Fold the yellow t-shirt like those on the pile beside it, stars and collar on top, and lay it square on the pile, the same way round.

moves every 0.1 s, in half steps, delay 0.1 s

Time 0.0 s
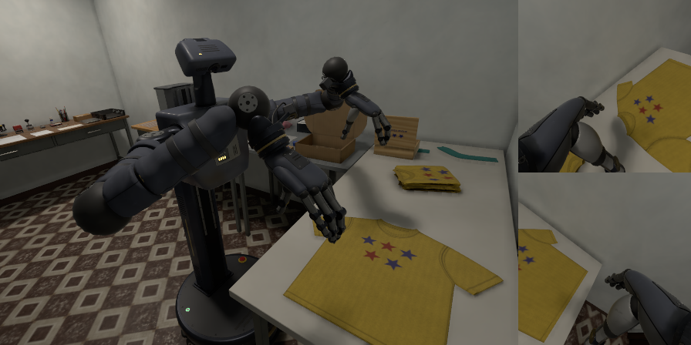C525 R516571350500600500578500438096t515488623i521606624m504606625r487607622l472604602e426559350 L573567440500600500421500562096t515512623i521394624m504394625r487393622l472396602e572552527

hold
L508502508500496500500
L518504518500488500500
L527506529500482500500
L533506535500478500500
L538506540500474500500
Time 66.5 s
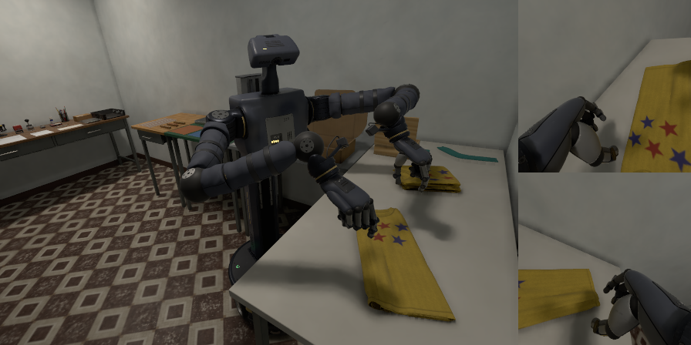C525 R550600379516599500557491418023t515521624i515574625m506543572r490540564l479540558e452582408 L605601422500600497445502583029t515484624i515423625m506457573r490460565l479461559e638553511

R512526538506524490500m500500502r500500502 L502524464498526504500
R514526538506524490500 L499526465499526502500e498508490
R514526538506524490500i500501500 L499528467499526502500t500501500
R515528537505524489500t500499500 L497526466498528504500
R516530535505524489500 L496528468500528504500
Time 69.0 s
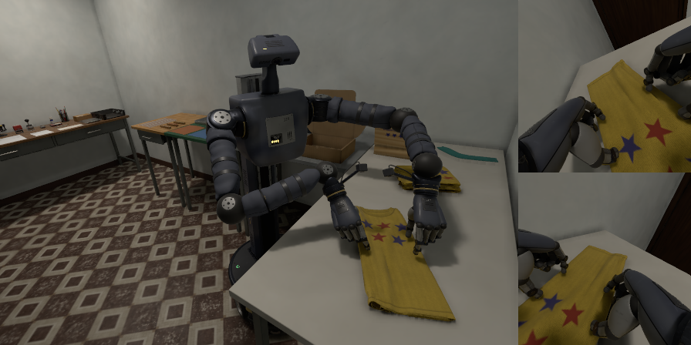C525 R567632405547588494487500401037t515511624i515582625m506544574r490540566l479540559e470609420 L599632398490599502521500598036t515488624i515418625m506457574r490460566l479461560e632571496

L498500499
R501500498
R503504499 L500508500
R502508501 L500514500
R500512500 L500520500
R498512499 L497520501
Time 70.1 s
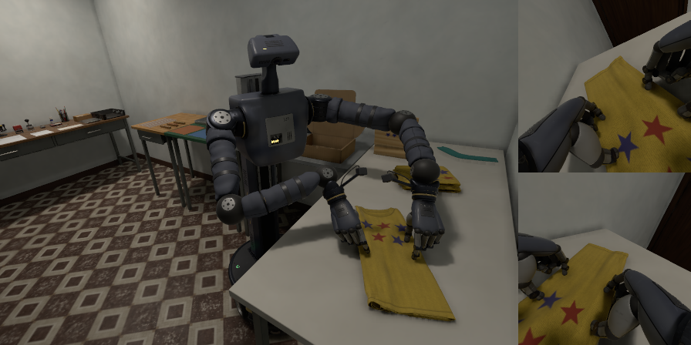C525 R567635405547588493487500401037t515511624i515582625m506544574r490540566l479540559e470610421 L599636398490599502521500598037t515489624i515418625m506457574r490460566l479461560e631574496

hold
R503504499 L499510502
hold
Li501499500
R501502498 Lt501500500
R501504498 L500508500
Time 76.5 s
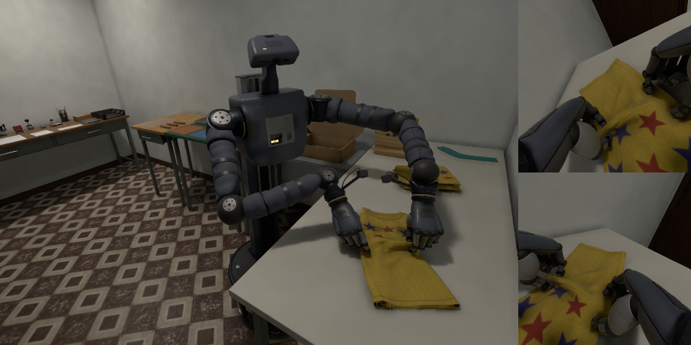C525 R568637405547588493487499401027t516517625i515575626m506544574r490540566l479540559e471611422 L598637398490599502521500598000t516463621i517444622m506457567r490459560l479460554e631574496

Rt499505500i500494500 Lt502478491m500500497l500499498
Rt499505500i500494500 L502510501i504521491m500499498r500499498l500499498
R503508499t499505500i500493500 Lt502477490i502522490m500499498
Rt499506499i500493499 L500508500m500499499r500499499l500499499
Rt499506499i500492499 Lt503476490i504523489r500499499
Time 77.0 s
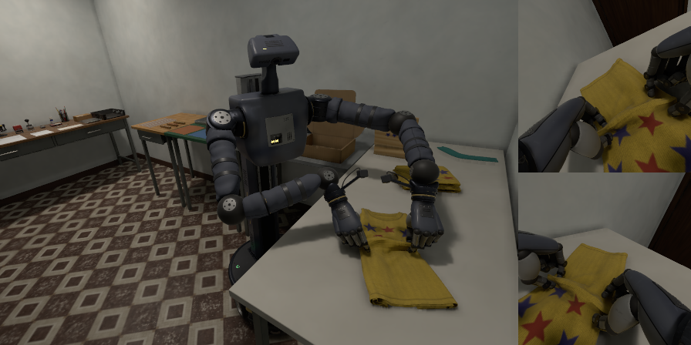C525 R568637405547588493487499401018t516523625i516567626m506544574r490540566l479540559e471611422 L598637398490599502521501598000t515463622i517444623m506456563r490458557l478459551e631574496

Rt499506500i500493500 L502510501
Lt503475490
Rt499505500i501494500
Rt499506499i501492499 Lt503475489i504524489
Rt499507499i501492499
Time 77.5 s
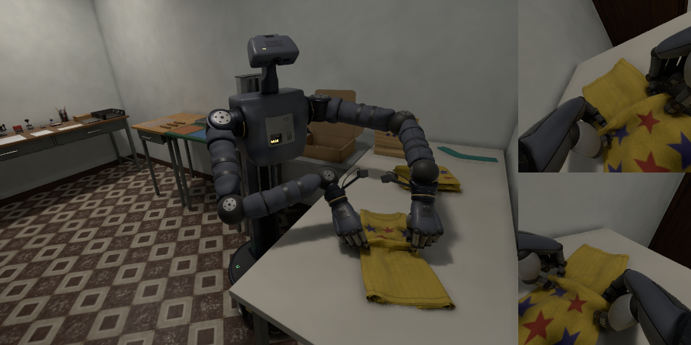C525 R568637405547588493487499401008t517529625i516559626m506544574r490540566l479540559e471611422 L598637398490599502521501598000t515462623i517444623m506455563r490457556l478458551e631574496

Ri500493499 Lt503475489i504525488
Rt498505500i500494499 Lt503474489
Rt498505500 L502510501
R501510498t498506499i500499499 Lt503473488
R501510498t499505499i501496499 Li504526487
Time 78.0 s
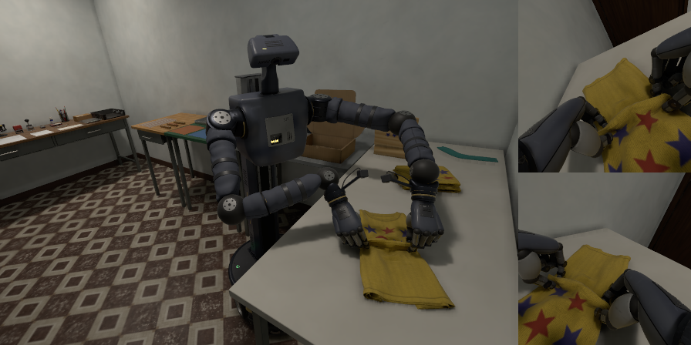C525 R569637405547588493487499401002t516533625i516554626m506544574r490540566l479540559e471611422 L598637398490599502521501598000t516462623i517444624m506455563r490457556l478458551e631574496

Rt500516495i503483494m500500498r500500498l500500499
R500508500t501527489i505472488m500500497r500500497l500500497
Rt502533485i506467483m500500497
R501508498t502533485i506468483m500500497r500500497
Rt502534485m500500497r500500497l500500498
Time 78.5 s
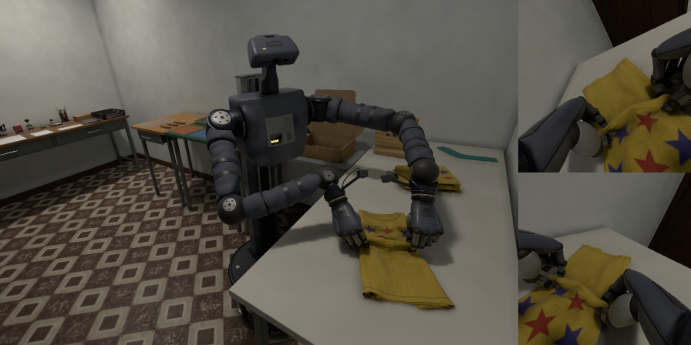C525 R568637405547588493487500401000t517534625i517551626m506544571r490540563l479540557e471611422 L598637398490599501521501598000t515463623i517444624m506455563r490457556l478458551e631574496

Rm500500497l501501498
Ri506468482m500500497r500500497l501501498
Rt502534484m500500497l500501498
Rm500500497r500500497l500500498
R501510498m500500497l500500498
Rr499501498l500501498
R501508498m500501498
hold
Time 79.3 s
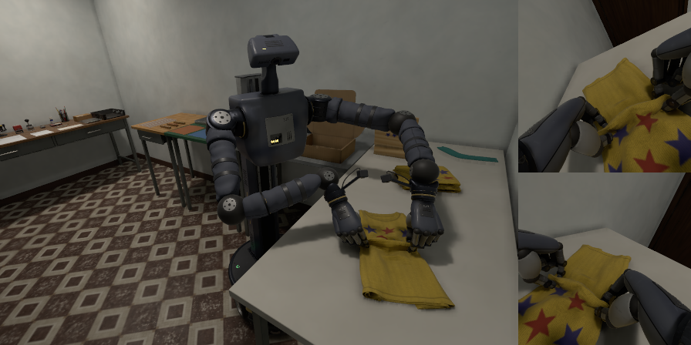C525 R569637405547588493487500401000t517534625i517551626m506544563r490541557l478542551e471611422 L598637398490599501521501598000t515463623i517444624m506455563r490457556l478458551e631574496

Rr500501499 L502512501
hold
Rr500502499
hold
hold
L502510501
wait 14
R501504498501500503500 L504506502503502499500
R502498501 L503502503
R501492503501502503500 L503496503503502499500
R500486504 L504488506
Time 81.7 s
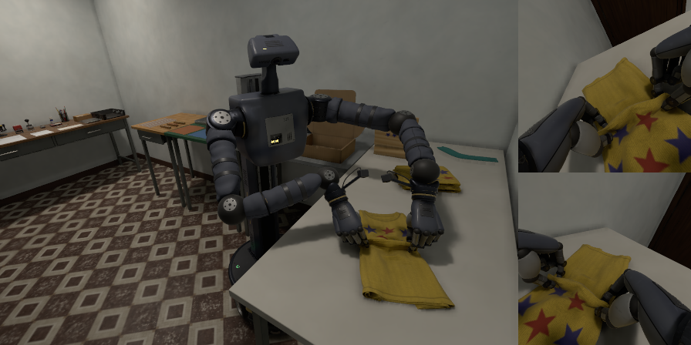C525 R569637405546588494487500401000t517534625i517551626m506545563r490543556l478542551e472611422 L598636398490599503522500597000t515463623i517444624m506455563r490457556l478458551e631574496

R500480506 L504482506
R499476508 L503476508
R501472509 L501472507
R499470508 L503470508
R498468510 L501468509
